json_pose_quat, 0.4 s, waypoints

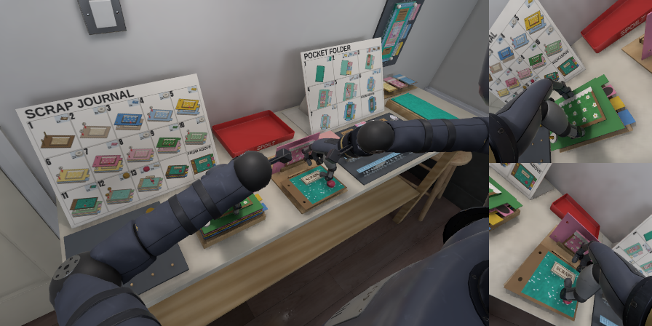R 450 -266 66, 1 -1 -100, 100 5 1, 22, tips 17 21 106, 16 73 108, 6 43 73, -10 40 65, -21 39 59. L 479 11 73, 1 0 -100, -100 -9 -1, 70, tips 15 0 125, 24 -83 126, 6 -87 125, -10 -40 66, -21 -39 59. Base. Camera 106 206 598, 61 -39 -69, -50 -86 6
{"right": {"position": [0.450, -0.266, 0.066], "rotation": [0.007, 0.689, 0.725, -0.001], "gripper": 0.022, "thumb": [0.017, 0.021, 0.106], "index": [0.016, 0.073, 0.108], "middle": [0.006, 0.043, 0.073], "ring": [-0.010, 0.040, 0.065], "little": [-0.021, 0.039, 0.059]}, "left": {"position": [0.479, 0.011, 0.073], "rotation": [0.003, -0.740, 0.673, -0.002], "gripper": 0.070, "thumb": [0.015, 0.000, 0.125], "index": [0.024, -0.083, 0.126], "middle": [0.006, -0.087, 0.125], "ring": [-0.010, -0.040, 0.066], "little": [-0.021, -0.039, 0.059]}, "base": [0.000, 0.000, 0.000]}

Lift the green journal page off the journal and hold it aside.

{"right": {"position": [0.441, -0.263, 0.087], "rotation": [0.006, 0.688, 0.725, -0.003], "thumb": [0.016, 0.020, 0.107], "middle": [0.006, 0.044, 0.074], "ring": [-0.010, 0.040, 0.066]}, "left": {"gripper": 0.051, "thumb": [0.015, -0.007, 0.126], "index": [0.024, -0.081, 0.126], "middle": [0.006, -0.083, 0.125], "ring": [-0.010, -0.040, 0.063], "little": [-0.021, -0.040, 0.057]}}
